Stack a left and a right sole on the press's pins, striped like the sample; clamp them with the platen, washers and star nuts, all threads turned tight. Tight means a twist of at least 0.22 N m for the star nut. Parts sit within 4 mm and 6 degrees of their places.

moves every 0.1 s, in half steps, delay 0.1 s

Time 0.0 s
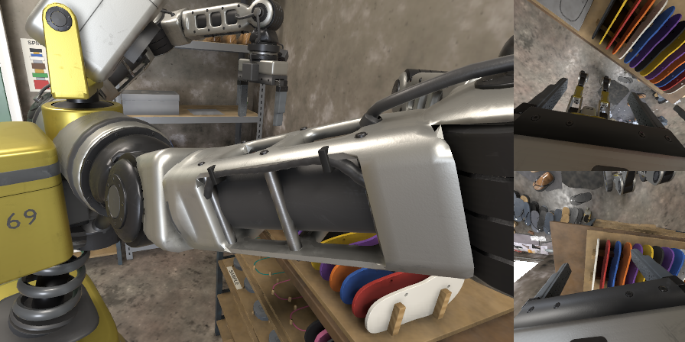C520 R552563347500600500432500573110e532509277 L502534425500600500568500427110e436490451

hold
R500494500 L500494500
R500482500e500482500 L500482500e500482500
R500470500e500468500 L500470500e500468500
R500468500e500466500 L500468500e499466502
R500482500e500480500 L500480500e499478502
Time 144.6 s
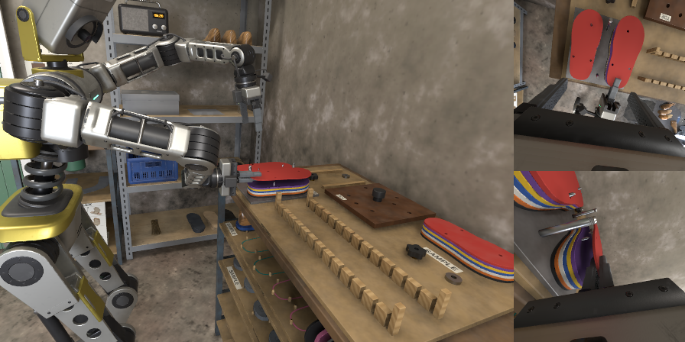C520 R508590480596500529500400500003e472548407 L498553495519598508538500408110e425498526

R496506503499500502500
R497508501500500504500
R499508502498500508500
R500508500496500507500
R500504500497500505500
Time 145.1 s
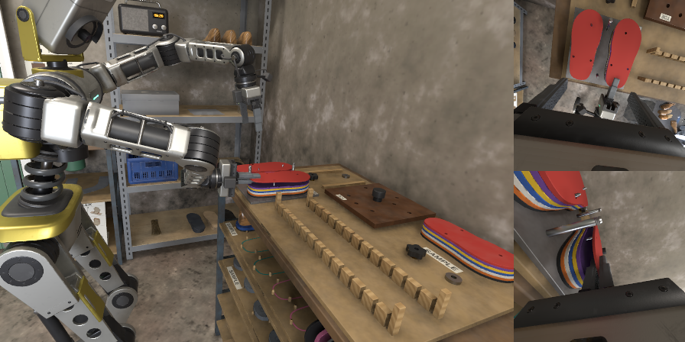C520 R507592480596505529505400501003e471548407 L498553495519598508538500408110e425498526

R500502500498500504500
hold
R500500500
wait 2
R500500500500500500510 L492500503
R498498499 L483500507
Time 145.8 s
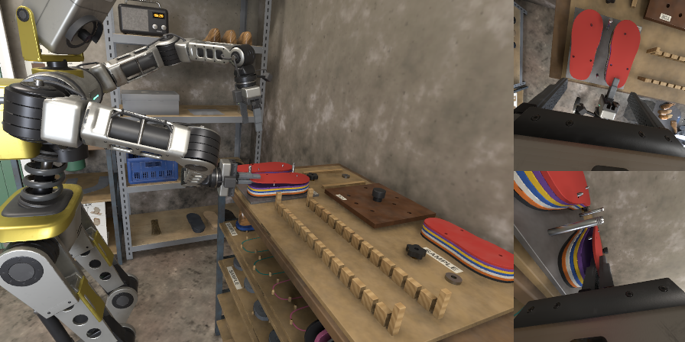C520 R507592480596507529507400502006e472548407 L498553495519598508538500408110e425498526

R493498496e501492503 L468500515499500502500
R484498492 L455502520498502504500
R468496484499500502500 L447502523497502505500
R458496473501504503500 L447502523497502505500
R469498458501510507500 L447500523499502506500
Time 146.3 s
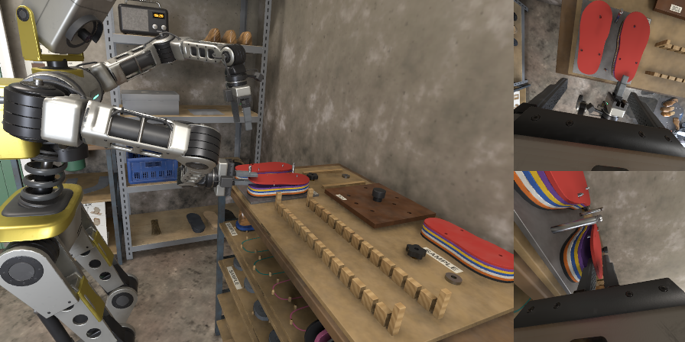C520 R502591477596508528508400502013e472547406 L487553500516598506537500407110e417497536

R490504444501516512500 L444502524
R515508429501522516500 L444502524497500505500
R529512423503528521500 L444500524497502505500
R535512419502530523500 L446500525497502505500
R533512418502528523500 L446502525499502506500
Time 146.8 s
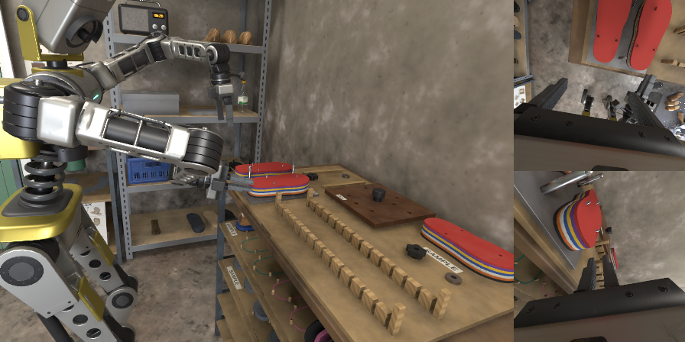C520 R502592462597519513520402499013e474547397 L474553505513599505536500407110e408497544

R533512418502528523500 L446502525
R533512418502530523500 L445502522500502504500
R532512417503530521500 L444502524497502505500
R529510418503528521500 L446500525497500505500e453504524
R520510418505528522500 L446500525497500505500
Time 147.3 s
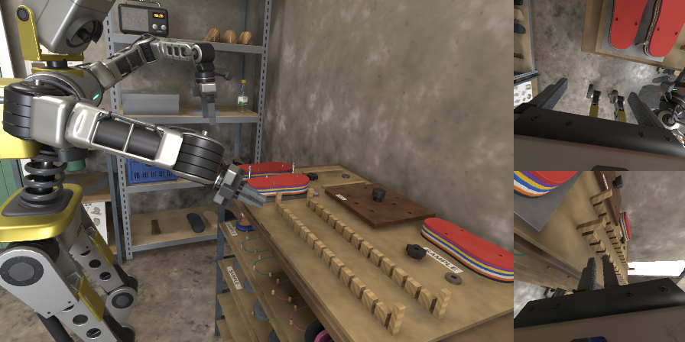C520 R512596438590542485540409487013e475545379 L457554512509600503535500406110e393499554

R510508416506530521500 L444502524499502506500
R503506417506530519500 L444502524499502506500
R498506417508530520500 L447500523497502505500
R497506416508530520500 L447500523497502505500
R495506415508530520500 L446502525
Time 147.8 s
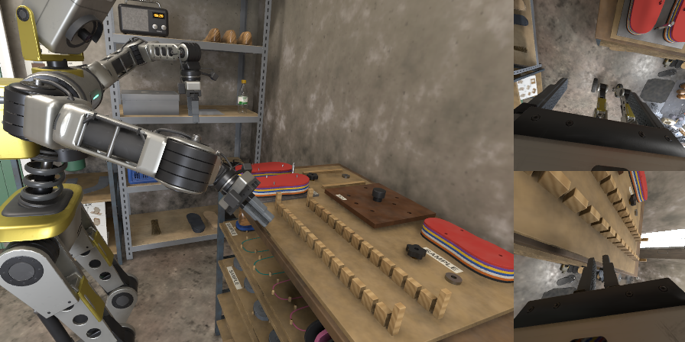C520 R514598415573559466551420469013e473543363 L443554519504600501533499406110e380504560

R497504416508530520500 L447502523500500504500
R496504418508530520500 L450500520499500506500
R492502420511530519500 L463500516
R488502420512532517500 L477500511498502504500
R481498424513532515500 L488500505
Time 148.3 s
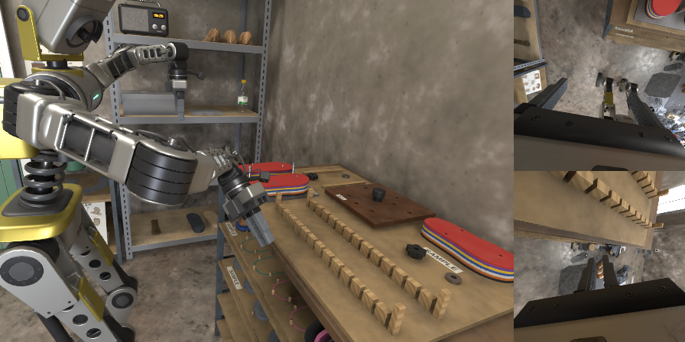C520 R512599393550574455553433448013e466541348 L430554524501600500532500405110e370510562

R478496427514530513500
R475494428514530513500
R475494428514532513500
R474494430514532513500
R474494431514532512500
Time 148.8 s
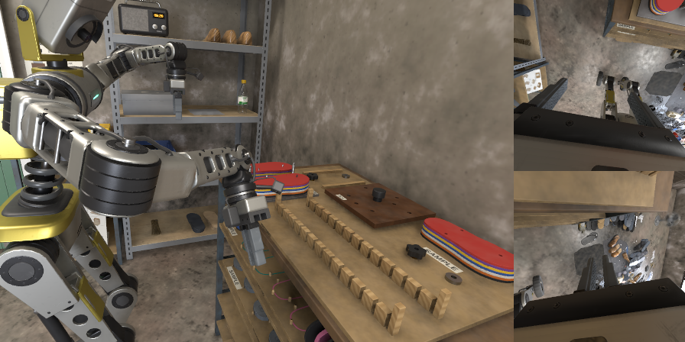C520 R506598373526585454542447426013e457537335 L429554524500600500532500405110e369510563

R473492433514532512500
R474488436513532509500
R472486439514532507500
R470482443518532504500
R469480445519532503500
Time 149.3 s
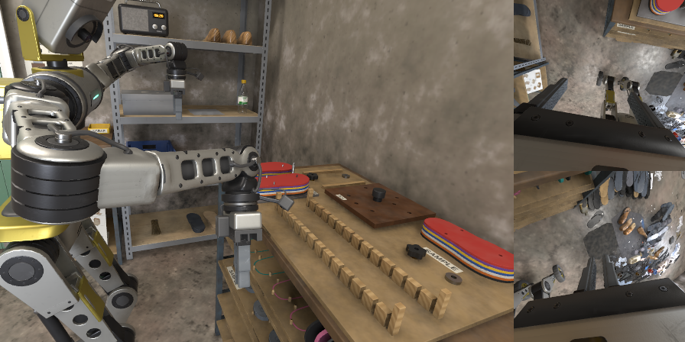C520 R498595356506592462521462410013e444534324 L429554524500600500532500405110e369510563

R470478447517532502500
R470478447516532503500
R470476447517532502513
R470472452516532499500
R470466456517530497519
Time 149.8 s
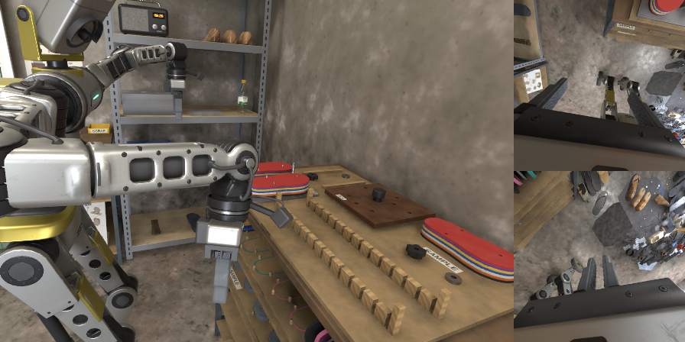C520 R491589343496597477495476403024e433530317 L429554524500600500532500405110e369510563

R470462461519530494500
R469458463518530491516e438496481
R470458465515530492500
R473462469514528494506
R481470475512520495500
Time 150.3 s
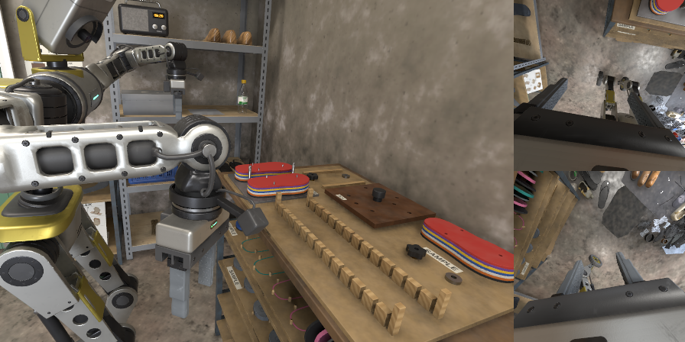C520 R482578332498600495464495407065e413528312 L429554524500600500532500405110e369510563

R488480483508512497500
R495492493503506499500
hold
R500500500500500500500
hold
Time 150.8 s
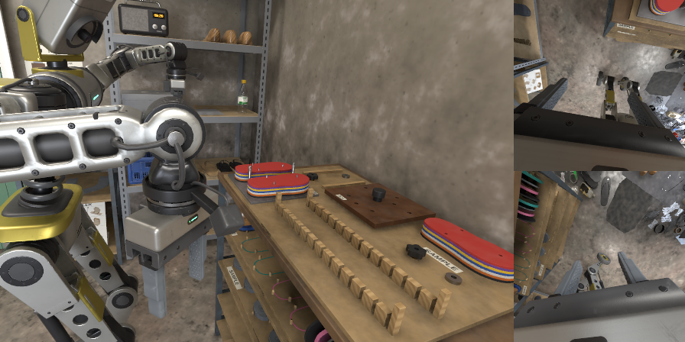C520 R480574329500600500457500410065e410528311 L429554524500600500532500405110e369510563

hold
B501500503
B503500510
B505500518
B507500525
R502500501 B509500532
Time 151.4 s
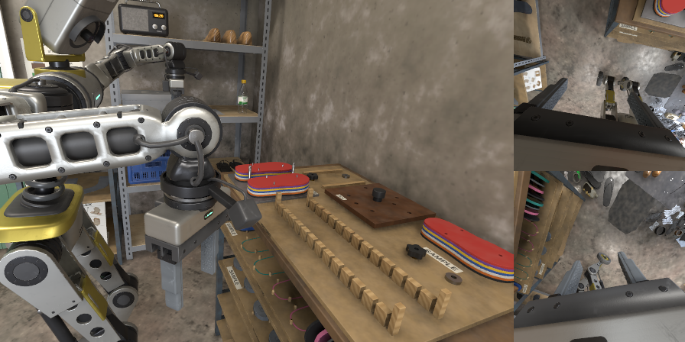C520 R486574335500600500461500408065e418528314 L427554528500600500536500407110e365510563

L499500502 B511501539
B513501545
R501500503 B515501551
B517500557
L500500500 B518501562
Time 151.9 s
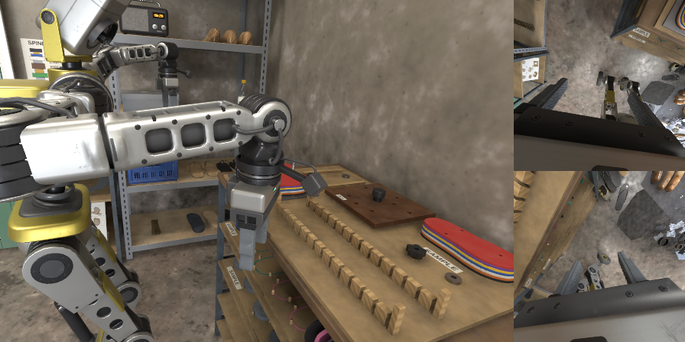C520 R506574356500600500476500403065e438528323 L417554537500600500550500414110e353510563

B519501567
B520501571
B522501575
R502500501 B523502578
R501500503 B523502581
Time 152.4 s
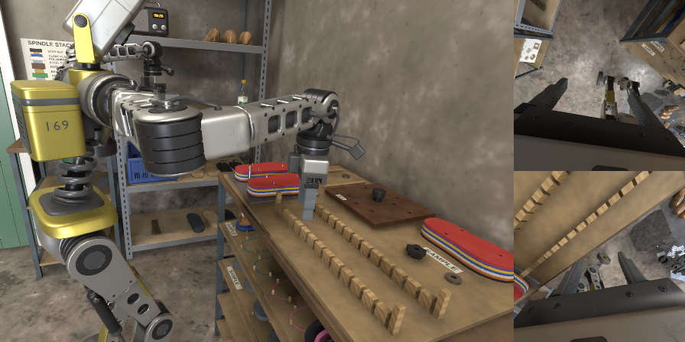C520 R535575404500600500505500400065e482528355 L397554551500600500573500432110e325510556

L497502501500498500500 B523502583
B524502584
B525502585
L500500500 B525502585
B524502584
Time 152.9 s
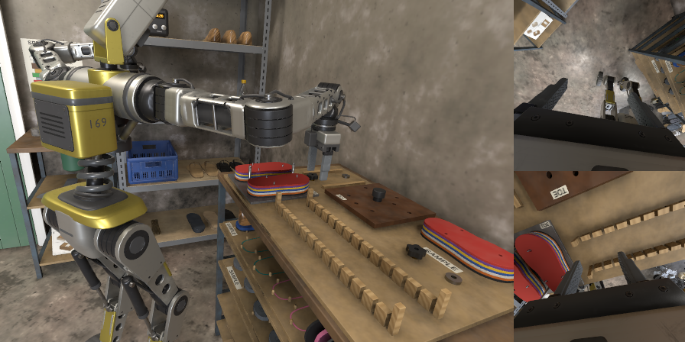C520 R547575462500600500536500407065e512528399 L370555559500600500591500459110e301510541

B523502583
B523502581
B523501578
B522501575
B520501572
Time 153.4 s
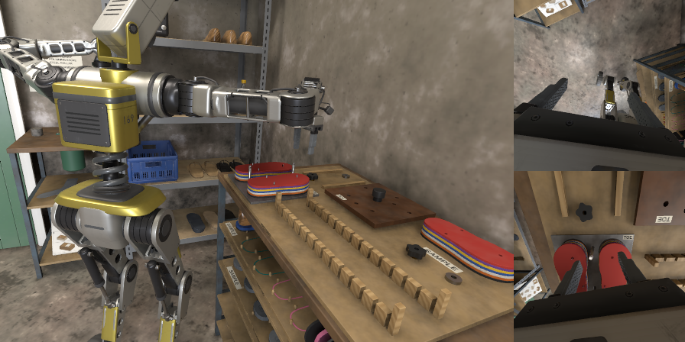C520 R542575518500600500562500422065e528528448 L344554558500600500599500488110e283510521

L500500500 B519502568
B518501563
B517501557
R501500498 B515501551
B513501546
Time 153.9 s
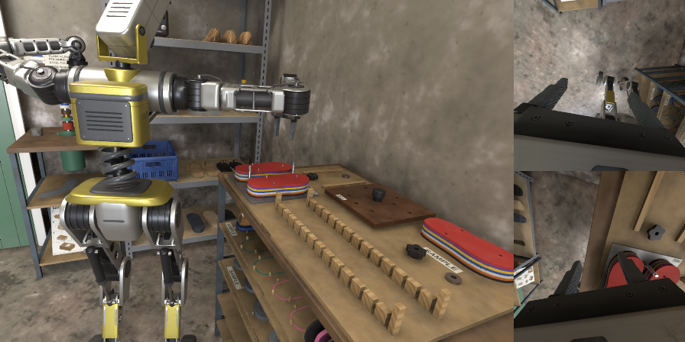C520 R527575558500600500578500438065e529528487 L325554552500600500599500511110e274510502

L500500500 B511500540
R501500498 B509500533
B507500525
B505500518
R501500498 L502500501500502500500 B504500511
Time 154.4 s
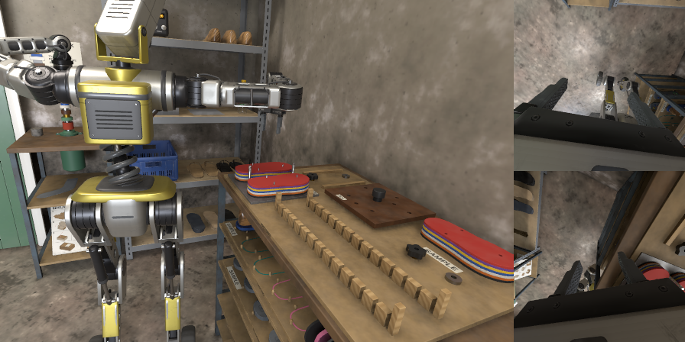C520 R516574577500600500585500447065e526528505 L316555548500600500598500522110e272510492

hold
hold
hold
hold
hold
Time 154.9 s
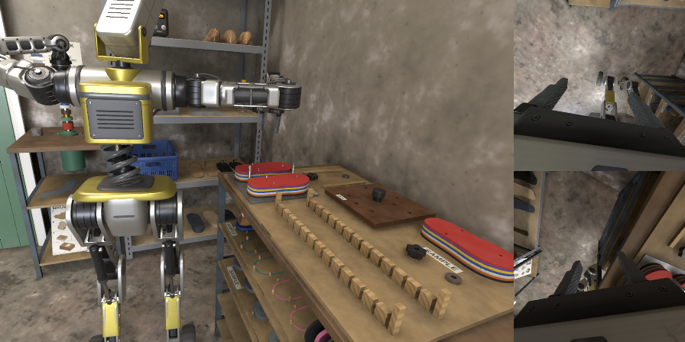C520 R516574578500600500585500448065e526527507 L316554548500600500598500522110e272510492

hold
B496500504
B486500513
B472499526
R499498497 B459499538
L501498494 B449498548
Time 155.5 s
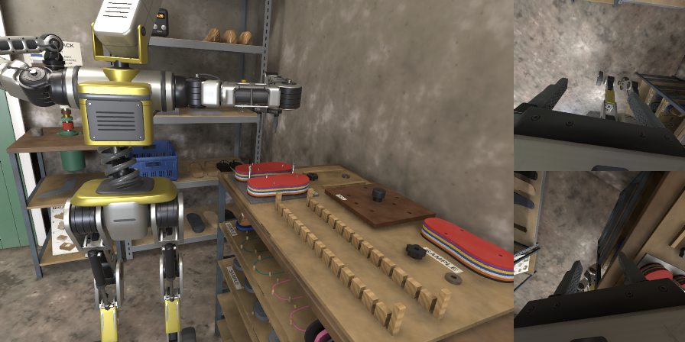C520 R512575576500600500588500452065e526527506 L314555536500600500596500527110e273510481

B442497554
R500500500 B438497558
L501498498 B438497558
B441497555
B448497549
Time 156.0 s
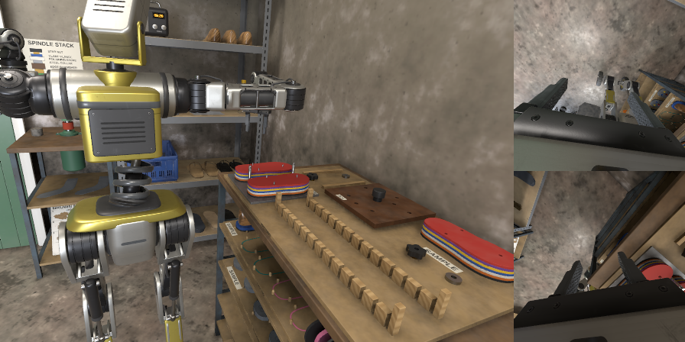C520 R499574566500600500596500473065e529527501 L316554481501600500588499548110e289510416

B457498541
B469499530
R499500502 L498502504 B483500516
R502500501 L499502506 B495500502
B499500489
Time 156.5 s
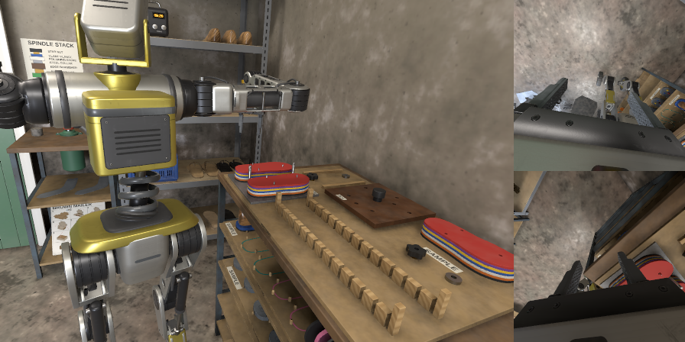C520 R496574561500600500598500482065e531527498 L321554460500600500583500556110e300510392

B498500477
B494500465
R504500497 B491500453
L502500501 B489500443
B488501435
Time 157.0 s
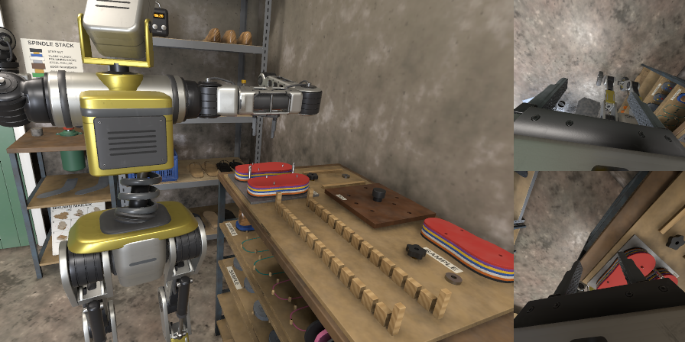C520 R516574546500600500595500468065e542527479 L328554472500600500590500544110e297510408

R501500498 B488501429
L499500502 B487501425
B487501423
B487501424
B487501427
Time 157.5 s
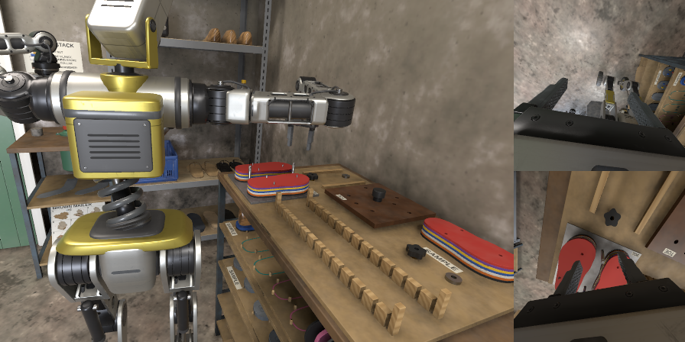C520 R547574510500600500582500443065e553527438 L346554491500600500599500517110e299510437

B488501431
B489501438
B491500447
R499500502 L498500499 B493500458
B495500469
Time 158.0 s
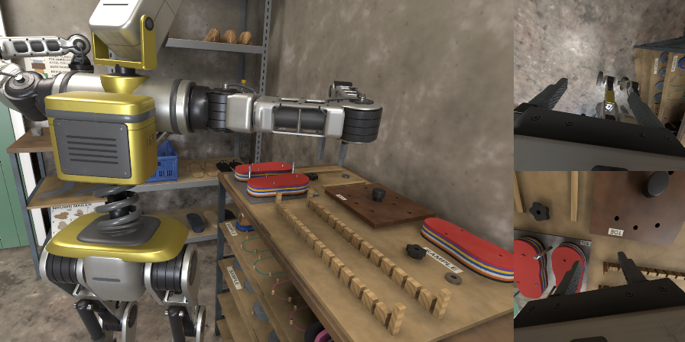C520 R564574476500600501568501427065e555527404 L364554501500600500600500495110e306510459

R498500504 L498500499 B497500481
hold
hold
R499500502
L498500499
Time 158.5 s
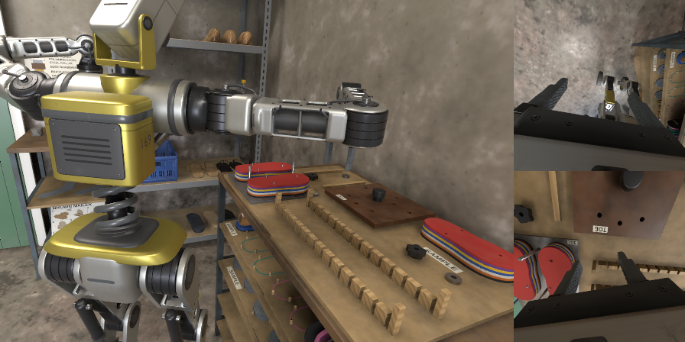C520 R566574471500600500566500425065e554527400 L366554502500600500600500492110e307510462

hold
L500500500
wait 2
R515500501500502500500
R532500502500506500500
R558500504500512500500
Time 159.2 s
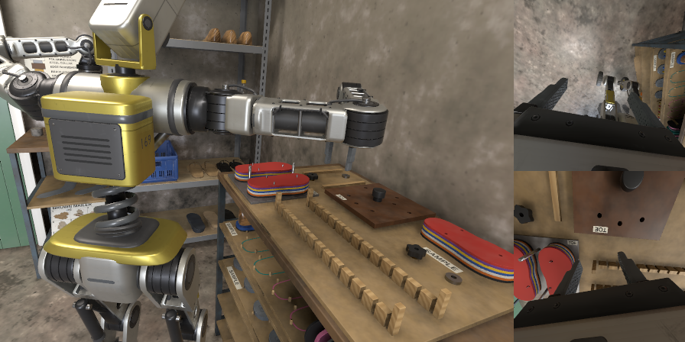C520 R568574471500600500565500424065e554527401 L366554502500600500600500492110e307510462

R582500505500518500500
R596500505500520500500
R598504505500520500500
R593516506501520498500
R582530505501520498500
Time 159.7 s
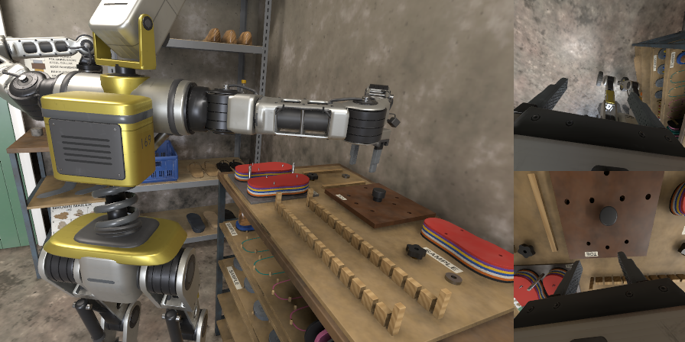C520 R588575472499600500553501415065e556527408 L366554502500600500600500492110e307510462

R563550504501518498500
R543562503499516497500
R526554502499512497500
R513534502500506500500
R503516499
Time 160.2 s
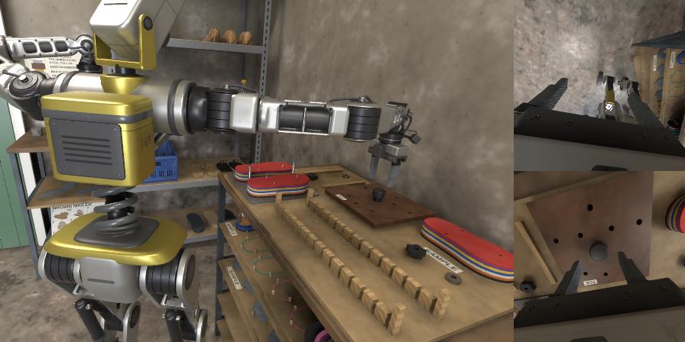C520 R603588473500600500539500408065e558529418 L366554502500600500600500492110e307510462

hold
R500500500
hold
R500502500
R500506500
R499514502
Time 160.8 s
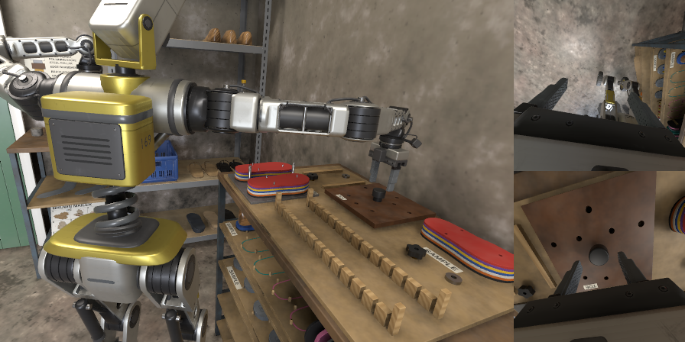C520 R604589473500600500538500408065e558529418 L366554502500600500600500492110e307510462

R501528503
R501538503
R502540501
R500536500
R500524500
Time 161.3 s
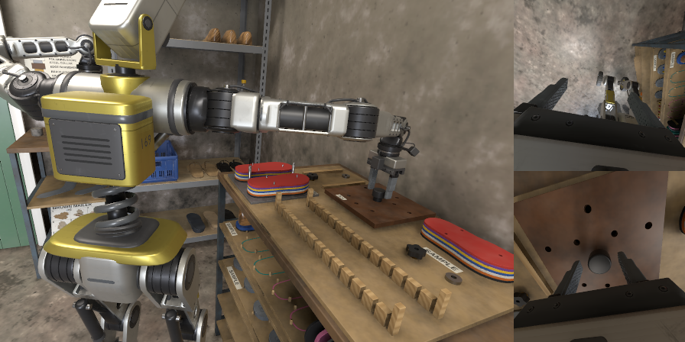C520 R604598474500600500538500408065e558530420 L366554502500600500600500492110e307510462

R499514502
hold
R500502500
R501500498501500498460
R501500498501500498460
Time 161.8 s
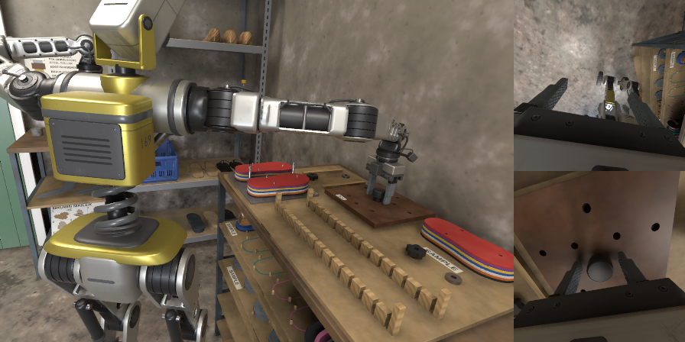C520 R604600474500600500538500408063e558530420 L366554502500600500600500492110e307510462

R500500500498500499460
R500500500498500499490
R500500500500500500490
R500500500500500500490
hold
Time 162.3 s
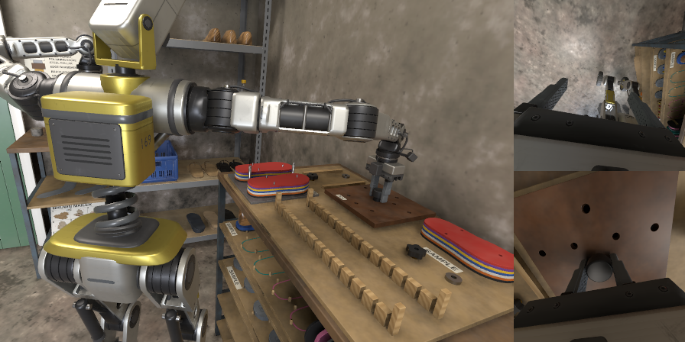C520 R604600474501600500538500408039e558530420 L366554502500600500600500492110e307510462

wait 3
R500494500
R500486500
R500468500
R500450500
R498428499
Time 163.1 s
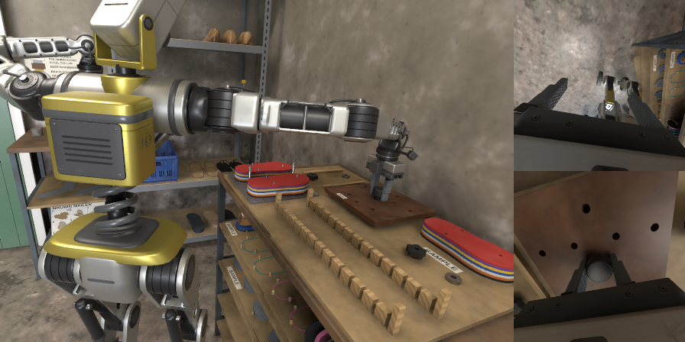C520 R604598474501600500539499408039e558530419 L366554502500600500600500492110e307510462

R497418501
R499416502
R500420500
R500438500
R498460499
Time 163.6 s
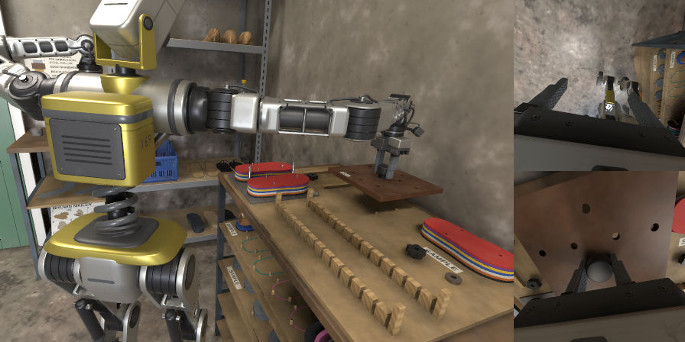C520 R604576474501600500538500408039e558528418 L366554502500600500600500492110e307510462

R497480501
hold
R500496500
R500496500
B500500501
B500500511
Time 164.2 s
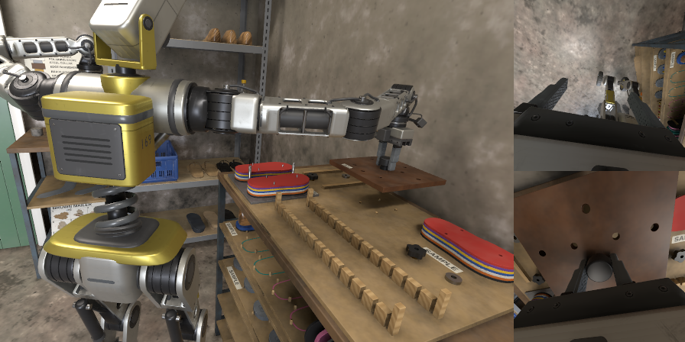C520 R604573474501600500538500408039e558528419 L366554502500600500600500492110e307510462

B500500528
R496494503500498500500 B500500545
R496494505 L496500500 B500500554
L496500498 B500500554
B500500545
